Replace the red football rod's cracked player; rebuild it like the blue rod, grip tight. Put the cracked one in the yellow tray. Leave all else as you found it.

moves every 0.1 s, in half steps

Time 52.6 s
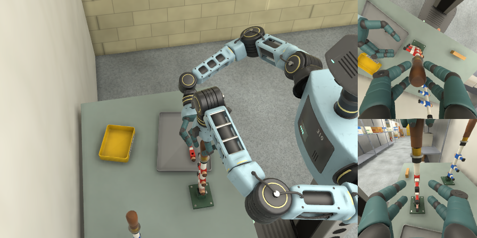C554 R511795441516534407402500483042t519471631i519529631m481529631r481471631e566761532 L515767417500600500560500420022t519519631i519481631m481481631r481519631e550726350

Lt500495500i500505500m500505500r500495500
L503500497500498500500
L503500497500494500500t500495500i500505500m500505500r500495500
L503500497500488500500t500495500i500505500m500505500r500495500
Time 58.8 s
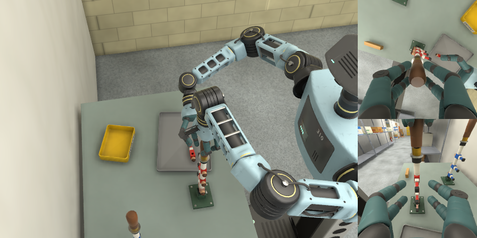C554 R511795441516534407402500483042t519471631i519529631m481529631r481471631e566761532 L515766417500600500451500587023t518519631i519481631m481481631r481519631e552717350

L504500499501638502500
L501498498501638502500
L503498497500636500500
L502498499500636500500
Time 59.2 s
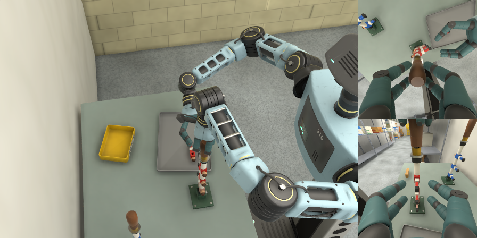C554 R511795441516534407402500483042t519471631i519529631m481529631r481471631e566761532 L515766417500600500538500592023t518519631i519481631m481481631r481519631e552720350

L504500499500636500500
L504500499500638500500
L503500497500638500500
L503498497500638500500
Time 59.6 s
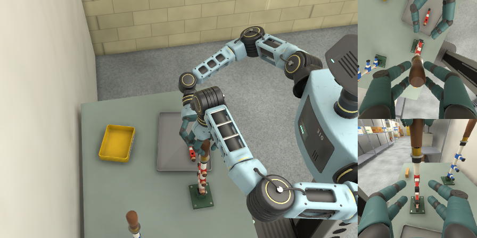C554 R511795441516534407402500483042t519471631i519529631m481529631r481471631e566761532 L515766417500600500593500537023t518519631i519481631m481481631r481519631e551722350

L501498498500636500500
L502500499500636500500
L502500499501636502500
L504500499501638502500
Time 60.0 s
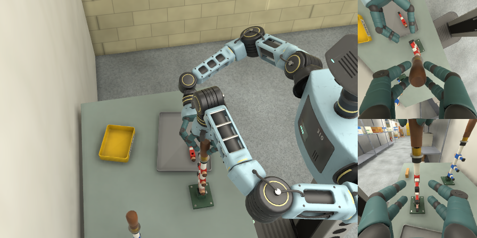C554 R511795441516534407402500483042t519471631i519529631m481529631r481471631e566761532 L515766417500600500591500459023t518519631i519481631m481481631r481519631e550724350

L503498497500614500500
L503498497500570500500
hold
hold
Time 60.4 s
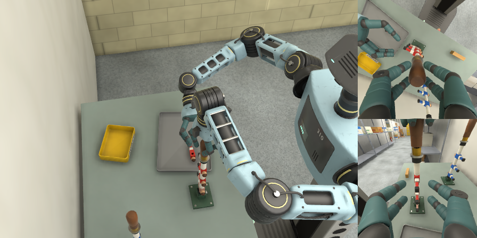C554 R511795441516534407402500483042t519471631i519529631m481529631r481471631e566761532 L515766417500600500560500420023t518519631i519481631m481481631r481519631e550725350

L502500499500502500500
hold
hold
L503498497t500495500i500505500m500505500r500495500
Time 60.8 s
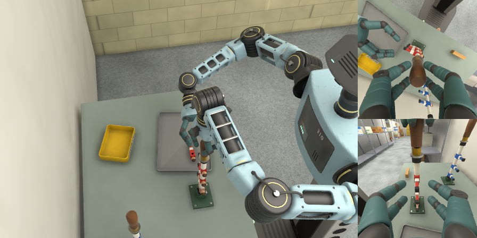C554 R511795441516534407402500483042t519471631i519529631m481529631r481471631e566761532 L515767417500600500559500420022t518519631i519481631m481481631r481519631e550725350

L503498497500498500500
L503498497500494500500t500495500i500505500m500505500r500495500
L504498499500488500500t500495500i500505500m500505500r500495500
L504498499500472500500t500495500i500505500m500505500r500495500
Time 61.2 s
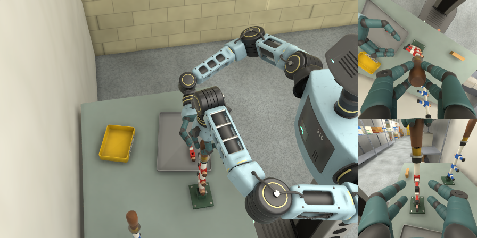C554 R511795441516534407402500483042t519471631i519529631m481529631r481471631e566761532 L515766417500600500563500422011t518513631i519486631m481486631r481513631e550725350

L504500499500454500500t501500500i500501500m500505500r500495500
L502500499500422500500i500499500m500500499r500494500
L502500499500392500500t500492497i500511496m500511496r500489496
L504500499500372500500t500479490i500528485m500527485r500474485e504488499
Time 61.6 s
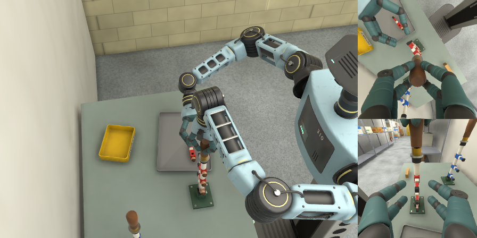C554 R511795441516534407402500483042t519471631i519529631m481529631r481471631e566761532 L515767417500600500591500460007t519511631i519488631m481490630r481509631e550725350

L504498499501364502500t499471483i500540472m500538473r500463471
L504498499500362500500t499470480i500542465m500540467r500459464
L504496501500362500500i500542465m500537470r500463468
L504496501500362500500t498475482i500540466m500536469
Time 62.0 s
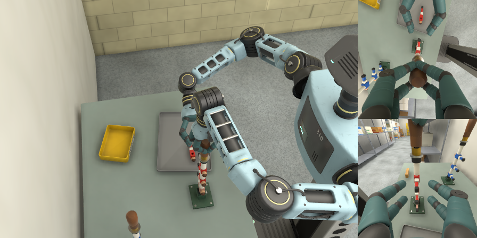C554 R511795441516534407402500483042t519471631i519529631m481529631r481471631e566761532 L515767417500600500593500538000t521503627i519492630m481495629r481506629e551723350

L504496501501362502500t497478485i500539467m500535470
L504496501501360502500t497479485
L502496501502360501500
L502496501502362499500
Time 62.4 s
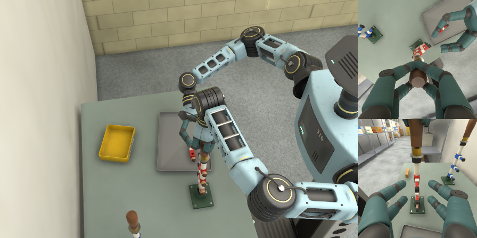C554 R511795441516534407402500483042t519471631i519529631m481529631r481471631e566761532 L516767417500600500536500593000t521503627i519491630m481495628r481506629e551721350

L502496501502362501500e506480500
L502496501500362500500
L501496502501360502500
L500496500501360502500
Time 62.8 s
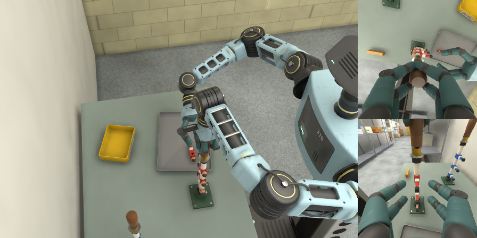C554 R511795441516534407402500483042t519471631i519529631m481529631r481471631e566761532 L516767417500600500457500591000t521503627i519492630m481495628r481506629e552718350

L500496500501362502500
L501498498501362502500
L499498498501362502500
L501498498500360500500
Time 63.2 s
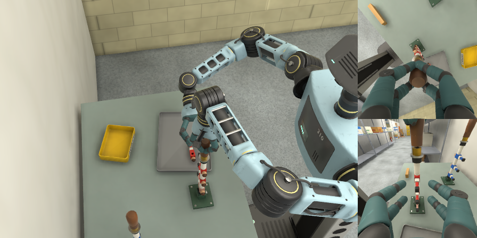C554 R511795441516534407402500483042t519471631i519529631m481529631r481471631e566761532 L516767417500600500405500532000t521503627i519492630m481495628r481506629e553715351

L499498498500360500500
L501498496500362500500
L501500496501362502500e510474505
L501498496501362502500
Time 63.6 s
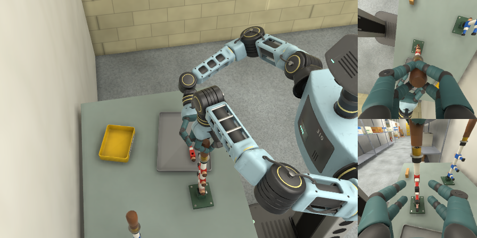C554 R511795441516534407402500483042t519471631i519529631m481529631r481471631e566761532 L516767418500600500412500453000t521503627i519492630m481495628r481506629e555711351

L503498495500360500500
L503498495500360500500
L503498495500362500500
L503500497500362500500
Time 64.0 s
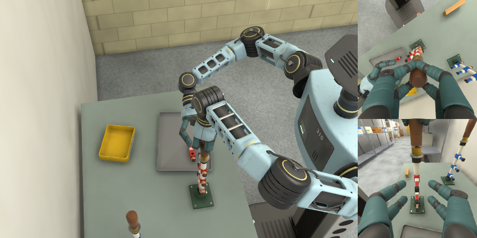C554 R511795441516534407402500483042t519471631i519529631m481529631r481471631e566761532 L515766418500600500473500404000t521503627i519492630m481495628r481506629e556707352

L503498497500370500500
L503496497500406500500
L503492497
L505490496500482500500
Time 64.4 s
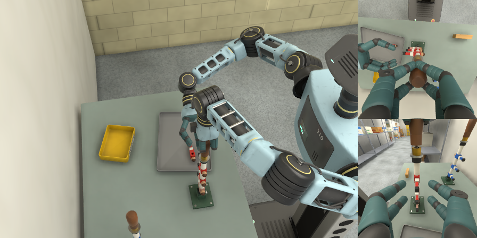C554 R511795441516534407402500483042t519471631i519529631m481529631r481471631e566761532 L515766417500600500524501403000t521503627i519492630m481495628r481506629e558704353

L505490496
hold
hold
hold
L503482497
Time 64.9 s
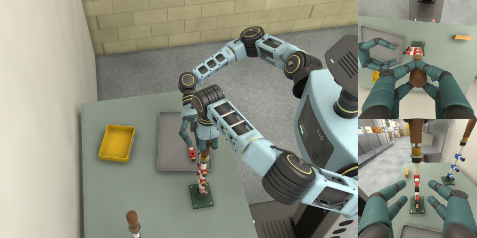C554 R511795441516534407402500483042t519471631i519529631m481529631r481471631e566761532 L515765417500600500524501403000t521503627i519492630m481495628r481506629e558703353

L505466496
L508454491
L513454479
L526468456
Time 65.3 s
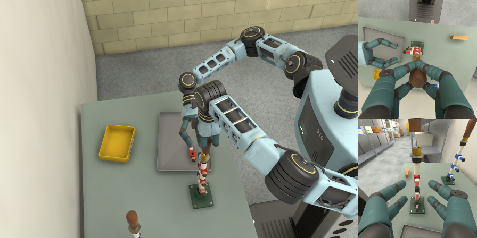C554 R511795441516534407402500483042t519471631i519529631m481529631r481471631e566761532 L516759416500600500524501403000t521503627i519492630m481495628r481506629e560701353

L540482433
L555492408
R503498495 L565498392
R505502484 L567500385
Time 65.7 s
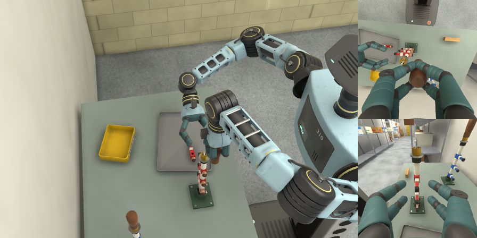C554 R511795441516534407402500483042t519471631i519529631m481529631r481471631e566761532 L522757405499600501524501403000t521503627i519492630m481495628r481506629e566698338

R507508469 L567500390
R511514448 L556500410
R514516435 L542500433
R514514424e478524475 L525500459
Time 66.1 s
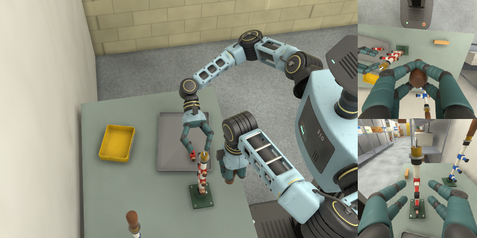C554 R512797434516534407402500482042t519471631i519529631m481529631r481471631e564765529 L533757387499600501524501403000t521503627i519492630m481495628r481506629e575698322

R516510424
R515504433
R513502446
R508500466
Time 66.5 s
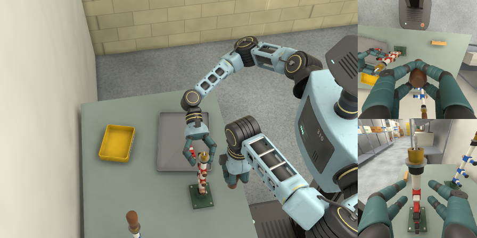C554 R514799422516534407402500482042t519471631i519529631m481529631r481471631e560768525 L534757385500600500524501403000t521503627i519492630m481495628r481506629e576699320

hold
hold
hold
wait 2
Rt500506500i500494500m500495500r500506500
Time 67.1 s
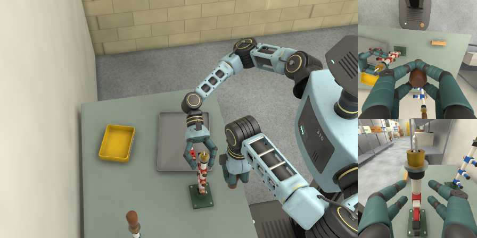C554 R514799420516534407402500483042t519471631i519529631m481529631r481471631e560769524 L534757385500600500524500403000t521503627i519492630m481495628r481506629e576699320

R502498499500502500500t500512500i500488500m500489500r500512500
Rt500512500i500488500m500489500r500512500
R502498499500500500500t500512500i500488500m500489500r500512500
Rt500505500i500494500m500490500r500505500
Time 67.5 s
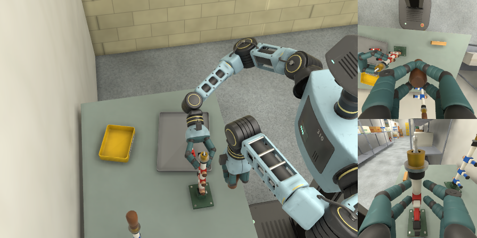C554 R514799420516534407401500483018t519483631i519517631m481519631r481483631e560769524 L534757385500600500524500403000t521503627i519492630m481495628r481506629e576699320

R500496500t500499500i500495500m500496500r500501500
R499482498t500503499i500498499m500500499r500502499
R501462498t500510497i500489496m500492497r500512496
R502436499t500517493i500481491m500483492r500522490
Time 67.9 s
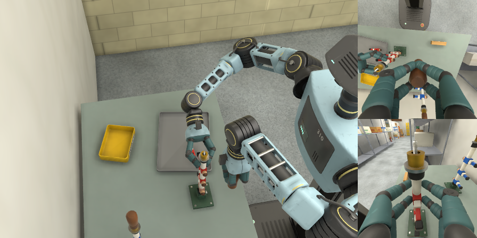C554 R514797420516534407401500483015t519484632i519515631m481515630r481484631e560768525 L534757385500600500524500403000t521503627i519492630m481495628r481506629e576699320

R502418499t500520491i500475487m500476489r500527487
R500408500i500475487
R500406500t500517492
R500404500i500474487e490466507
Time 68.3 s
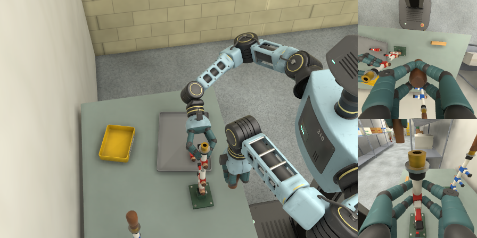C554 R515783420516535408401500483012t518486631i519514631m481514630r481486631e559763526 L534757385500600500524500403000t521503627i519492630m481495628r481506629e576699320

R500404500e487466504
R499400498e486468502
R494402495e480472496
R482422482e469486480
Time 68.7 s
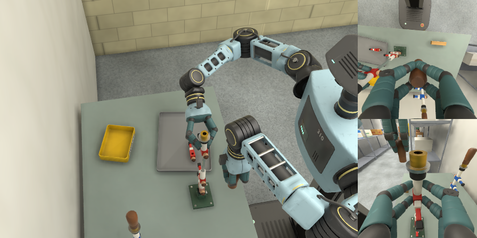C554 R514767420516535408401500483012t518486630i519515631m481514630r481486631e557758527 L534757385500600500524500403000t521503627i519492630m481495628r481506629e576699320

R463448467
R438478448
R420506437500502500500
R422542436500506500500
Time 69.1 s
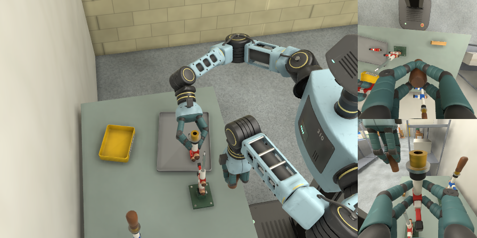C554 R507761415517534408402500482012t518486630i519515631m481514630r481486631e548759518 L534757385500600500524500403000t521503627i519492630m481495628r481506629e576698320

R432574443500510500500
R452602458501514502500
R466620471501516502500
R475632479501518502500e510548478
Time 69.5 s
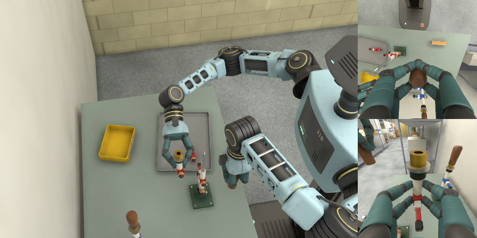C554 R494776405511534407401500488012t518487630i519515631m481514630r481486631e544766509 L534757385500600500524500403000t521503627i519492630m481495628r481506629e576698320

R478636482501518502500t500515494i500473486m500477488e512548478
R478636482501518502500e512550471
R478636482501516502500e516554464
R480638481500516500500e516556455
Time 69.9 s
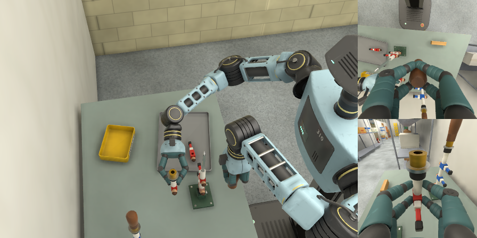C554 R490798402502534406400500498012t518486630i519515631m481514630r481486631e546774504 L534757385500600500524500403000t521503627i519492630m481495628r481506629e576699320

R482638482500516500500e516556449
R483638484500516500500e516554443
R485638486502514501500 Le501494504
R489638491502512501500
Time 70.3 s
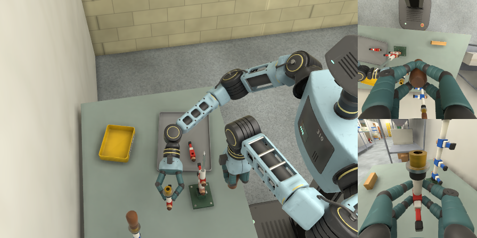C554 R486821399495533406400500506012t518486630i519515631m481514630r481486631e548783495 L534757385500600500524500403000t521503627i519492630m481495628r481506629e576698320

R494634494
R499618498
R504596499
R504570501
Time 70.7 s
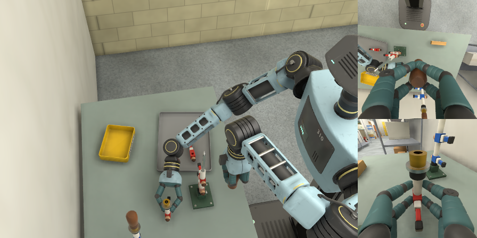C554 R484842398492534406400500508012t518486630i519515631m481514630r481486631e550789481 L534757385500600500524500403000t521503627i519492630m481495628r481506629e577698321

R504546501
R504524501
Ri500473485
hold
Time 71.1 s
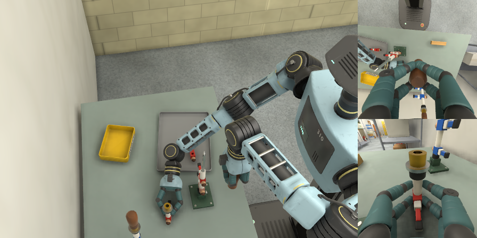C554 R485848398492534406400500509012t518486630i519515631m481514630r481486631e550789475 L534757385500600500524500403000t521503627i519492630m481495628r481506629e577698321

hold
hold
R502498501
hold
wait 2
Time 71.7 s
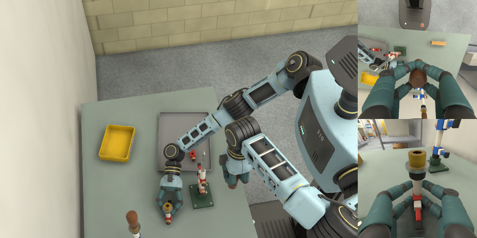C554 R485848398491534406400500509012t518486630i519515631m481514630r481486631e550789476 L534757385500600500524500403000t521503627i519492630m481495628r481506629e576698321

R502500499t500509497i500483492m500486494r500516493
Rt500502499i500497499m500497499r500503499
R502502499t500498500i500502500m500502500r500498500
R502500501t500496500i500504500m500504500r500496500
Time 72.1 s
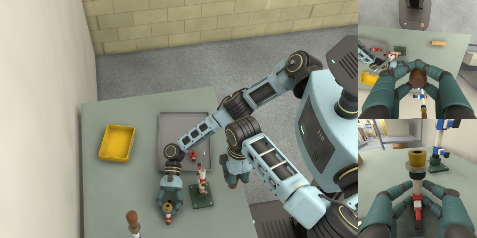C554 R485848398491534406400500509016t518484631i519517632m481516631r481484631e549789475 L534757385500600500524500403000t521503627i519492630m481495628r481506629e576698321

R502488514t500492500i500508500m500508500r500492500
R504472528t500486500i500514499m500514500r500486499
R506446546t500490501i500511500m500511501r500489500
R509422556t500494500i500506500
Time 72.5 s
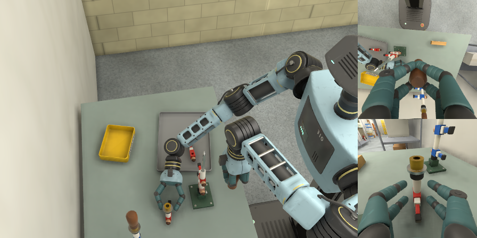C554 R485843403491535407400500509040t518472631i519528631m481528631r481472631e551789483 L534757384500600500524501403000t521503627i519492630m481495628r481506629e577698321

R509402556m500502500r500498500
R511396555498498501500
R513406569498494501500e509464589
R514424592498492501500e513462584
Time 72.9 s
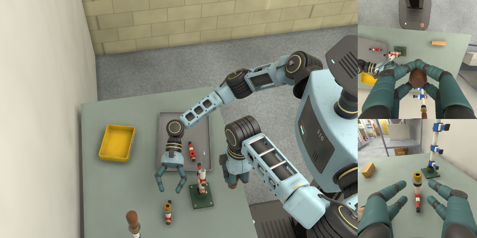C554 R486827413492535407400499508042t518471631i519529631m481529631r481471631e554786500 L534757385500600500524500403000t521503627i519492630m481495628r481506629e576698321

R516440612498490499500e518462580
R517450624498490499500
R518454628498488499500
R520456628500488500500
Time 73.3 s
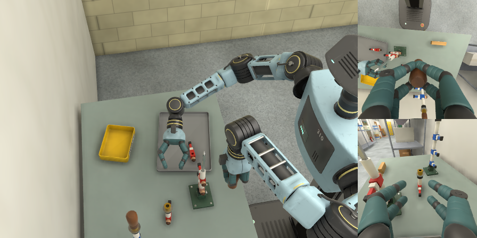C554 R489818434497534406400500503042t518471631i519529631m481529631r481471631e558779514 L534757385500600500524500403000t521503627i519492630m481495628r481506629e576698321

R527462615500488500500
R536468596500486500500
R551482558498484501500
R562496519498482501500
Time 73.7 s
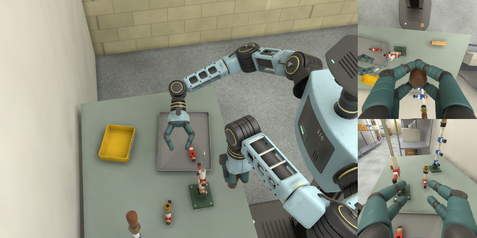C554 R496814449504535406400500495042t518471631i519529631m481529631r481471631e563774523 L534757385500600500524500403000t521503627i519492630m481495628r481506629e576698321

R575512471498482501500e516498512
R581524435499482498500e508508500
R576524414499484498500
R565518407500486500500
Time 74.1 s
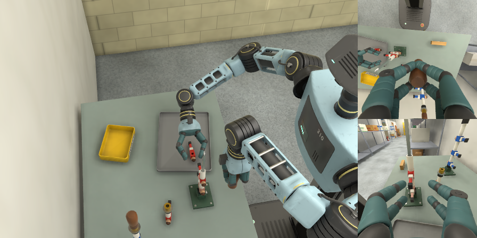C554 R508818438514534407401500486042t518471631i519529631m481529631r481471631e565774524 L534757385500600500524500403000t521503627i519492630m481495628r481506629e576698321

R549504408500492500500
R534494412
R523488424
R516486436
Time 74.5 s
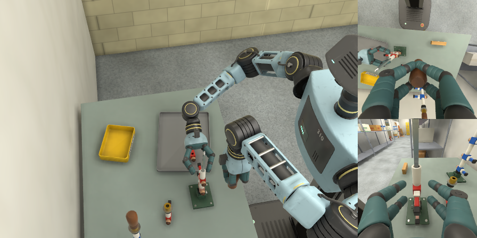C554 R514817424516534407401500483042t518471631i519529631m481529631r481471631e564778520 L534757385500600500524500403000t521503627i519492630m481495628r481506629e576698321

R510490459
hold
hold
hold
hold
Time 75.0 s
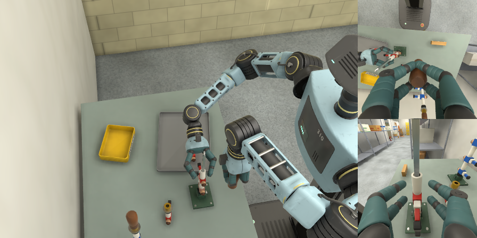C554 R515816420516534407401500483042t518471631i519529631m481529631r481471631e563779519 L534757385500600500524500403000t521503627i519492630m481495628r481506629e576698321

hold
hold
hold
R502500501
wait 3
Rt500505500i500494500m500494500r500506500
R500498500t500512500i500488500m500488500r500512500
Ri500487500
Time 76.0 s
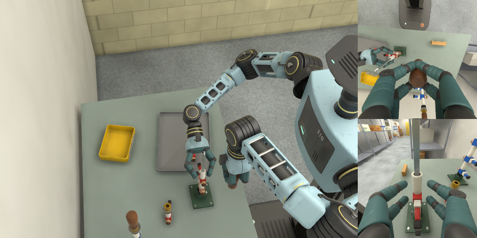C554 R515817421516534407401500483032t518476631i519524631m481524631r481475631e563779519 L534757385500600500524500403000t521503627i519492630m481495628r481506629e576698321

Rt500512500i500487500m500488500r500512500
Rt500501500i500497499m500498500r500502500
R502496499t500504499i500493497m500493498r500507498
R502480499t500507497i500489495m500490496r500511496
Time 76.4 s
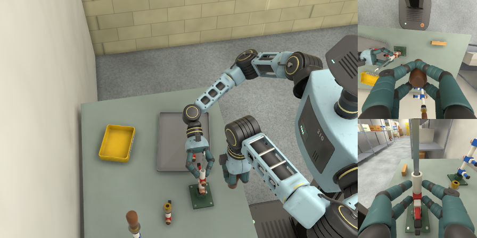C554 R515816421516534407401500483017t518483631i519516631m481516631r481483631e563779519 L534757385500600500524500403000t521503627i519492630m481495628r481506629e576698321

R502460499t500508496i500488495m500488495r500512495
R502432499t500508497
R502410499t500507498m500490496e490462522
R502396501e486456523
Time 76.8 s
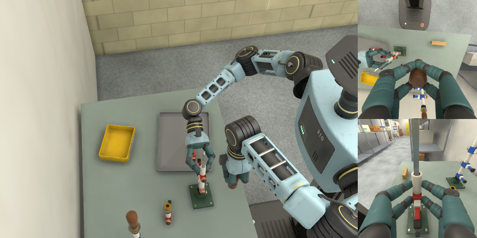C554 R514807421516534407401500483013t518485630i519514630m481514630r481485630e562775522 L534757385500600500524500403000t521503627i519492630m481495628r481506629e576698321

R502390501e487456521
R502392499e488460516
R502394499
R502400501
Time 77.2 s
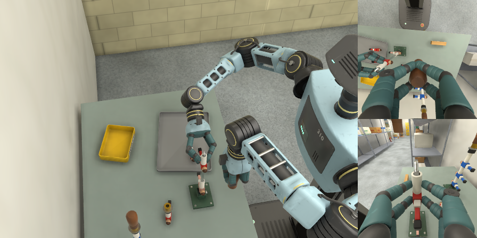C554 R515789421516535407401500483013t518485630i519514630m481515630r481485630e561768525 L534757385500600500524500403000t521503627i519492630m481495628r481506629e576698321

R502402501
R502404499
R502402499
R505404496
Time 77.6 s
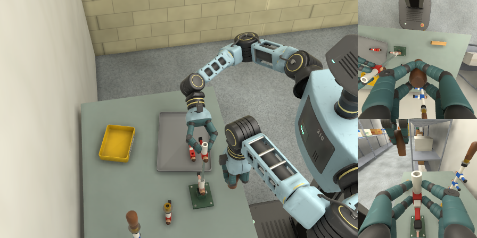C554 R514773421516534407401500483013t518485630i519514630m481515630r481485630e559763526 L534757385500600500524500403000t521503627i519492630m481495628r481506629e576698321

R512410490
R528434468
R546460446
R564490424e477504480
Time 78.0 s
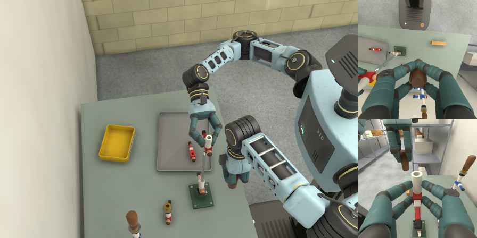C554 R518761417516534407401500483013t518485630i519514630m481515630r481485630e556760525 L534757385500600500524500403000t521503627i519492630m481495628r481506629e576698321

R575516412e475510474
R575548416
R567578425
R555604439
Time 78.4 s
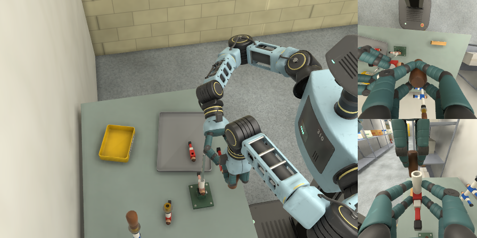C554 R529767402516534407401500483013t518485630i519514630m481515630r481485630e553763521 L534757385500600500524500403000t521503627i519492630m481495628r481506629e576698321

R547618450
R541626456
R538630461
R533632465t500507497i500490497
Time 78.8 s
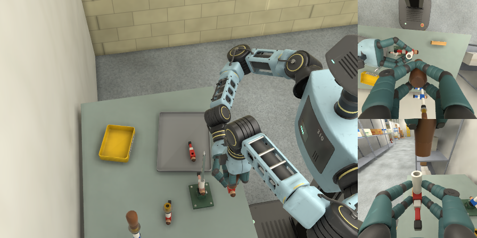C554 R536787394516534407401500483013t518485630i519514630m481515630r481485630e554772517 L534757385500600500524500403000t521503627i519492630m481495628r481506629e576698321

R530634470
R529634470e521554466
R527632473
R526634475
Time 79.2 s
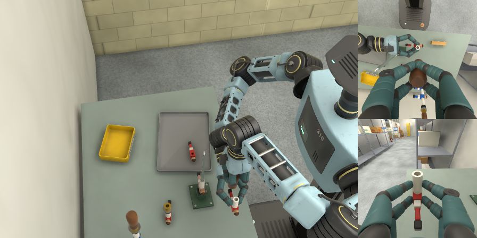C554 R541810389516533407401500483013t518486630i519515631m481515630r481485630e558782511 L534757385500600500524500403000t521503627i519492630m481495628r481506629e576698321

R523634478
R518634484
R512632490
R507616496
